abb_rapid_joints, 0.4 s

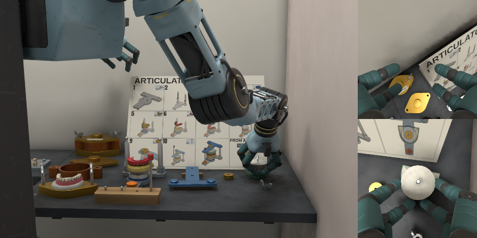R joints 28 7 -20 60 32 -61 54, 593 -121 34, 33 33 -88, 71 -71 0, 48, tips 19 -31 131, 19 33 131, -19 12 126, -19 -11 126. L joints 81 78 -87 126 -130 68 -33, 512 320 300, 60 12 -79, 5 -99 -11, 49, tips 18 33 116, 19 -33 116, -19 -32 116, -19 32 116. Torso joints 872. Base. Camera -428 -743 398, 73 65 -19, 66 -75 -1
T_ROB_R: MoveAbsJ [28.4,6.9,-20.2,59.6,31.7,-61.3,53.9], vmax, fine, tool0;
T_ROB_R: g_MoveTo 47.8;
T_ROB_R: Set_thumb [18.7,-30.8,130.5];
T_ROB_R: Set_index [18.6,33.2,131.0];
T_ROB_R: Set_middle [-18.6,11.9,126.5];
T_ROB_R: Set_ring [-18.6,-11.2,126.4];
T_ROB_L: MoveAbsJ [80.9,78.4,-87.4,126.3,-129.9,68.3,-33.0], vmax, fine, tool0;
T_ROB_L: g_MoveTo 49.2;
T_ROB_L: Set_thumb [18.5,32.6,116.0];
T_ROB_L: Set_index [18.6,-32.7,116.1];
T_ROB_L: Set_middle [-18.6,-32.3,116.1];
T_ROB_L: Set_ring [-18.6,32.5,116.0];
Set_torso [872.3];
Set_base [0.0,0.0,0.0];

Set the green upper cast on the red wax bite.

T_ROB_R: MoveAbsJ [27.5,7.1,-20.4,62.0,31.2,-62.4,55.1], vmax, fine, tool0;
T_ROB_R: g_MoveTo 33.7;
T_ROB_R: Set_thumb [18.7,-24.2,130.1];
T_ROB_R: Set_index [18.6,22.6,129.6];
T_ROB_R: Set_middle [-18.6,23.4,130.3];
T_ROB_R: Set_ring [-18.6,-22.8,130.2];
T_ROB_L: g_MoveTo 49.3;
T_ROB_L: Set_thumb [18.5,32.0,116.3];
T_ROB_L: Set_index [18.6,-33.0,116.2];
T_ROB_L: Set_middle [-18.6,-31.9,116.4];
T_ROB_L: Set_ring [-18.6,32.5,116.6];
Set_base [-0.2,0.0,0.0];
